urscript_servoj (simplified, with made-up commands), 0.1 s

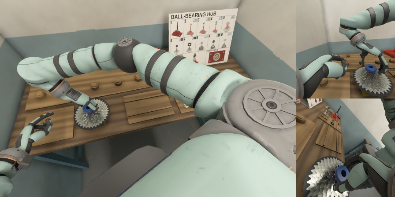R joints 87 11 -83 57 160 -142 -95, 428 -7 101, 0 0 -100, -82 -57 0, 55, tips 13 6 105, 18 73 105, 3 73 106. L joints 0 25 -13 136 50 -70 66, 389 111 137, 17 -69 -71, -98 -5 -18, 0, tips 27 -66 80, 24 -92 102, 4 -34 54. Torso joints 283. Base. Camera 94 -42 579, 41 -34 -84, -58 -81 5
right: servoj([1.5179, 0.1844, -1.4403, 0.9906, 2.7887, -2.4767, -1.6579])
right: rq_move(82)
right: set_thumb([0.013, 0.006, 0.105])
right: set_index([0.018, 0.073, 0.105])
right: set_middle([0.003, 0.073, 0.106])
left: servoj([0.0049, 0.4282, -0.2312, 2.3822, 0.8801, -1.2258, 1.1443])
left: rq_move(255)
left: set_thumb([0.027, -0.066, 0.080])
left: set_index([0.024, -0.092, 0.102])
left: set_middle([0.004, -0.034, 0.054])
set_torso([0.283])
set_base([0.000, 0.000, 0.0000])

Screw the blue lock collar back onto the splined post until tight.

right: servoj([1.5107, 0.2008, -1.4336, 0.9806, 2.7977, -2.4217, -1.6063])
right: rq_move(113)
right: set_thumb([0.013, 0.013, 0.105])
right: set_index([0.017, 0.065, 0.105])
right: set_middle([0.003, 0.065, 0.106])
left: set_index([0.024, -0.091, 0.102])
